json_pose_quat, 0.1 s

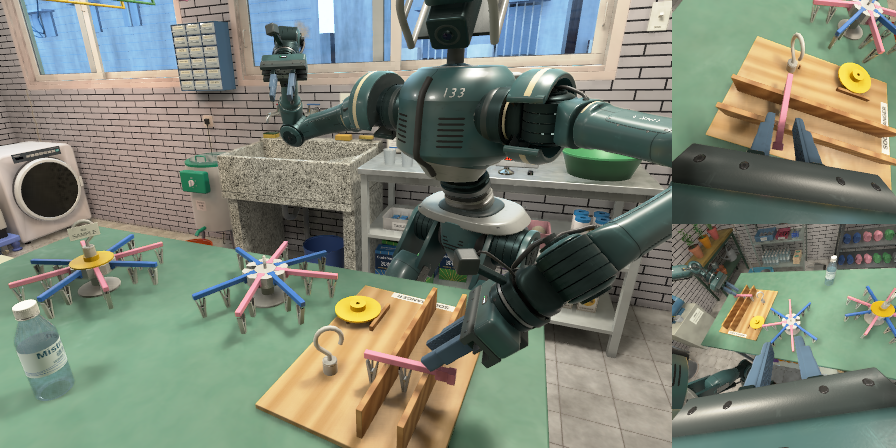R 310 -289 391, 56 56 -61, 71 -71 0, 30. L 504 304 91, 29 -62 -73, -90 -43 0, 26. Base. Camera 896 559 462, -61 -70 -37, -74 67 -4
{"right": {"position": [0.310, -0.289, 0.391], "rotation": [0.167, -0.830, -0.343, -0.406], "gripper": 0.030}, "left": {"position": [0.504, 0.304, 0.091], "rotation": [0.198, 0.786, -0.498, 0.309], "gripper": 0.026}, "base": [0.000, 0.000, 0.000]}

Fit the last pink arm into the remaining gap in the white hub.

{"left": {"position": [0.506, 0.301, 0.078], "rotation": [0.198, 0.786, -0.497, 0.310]}}
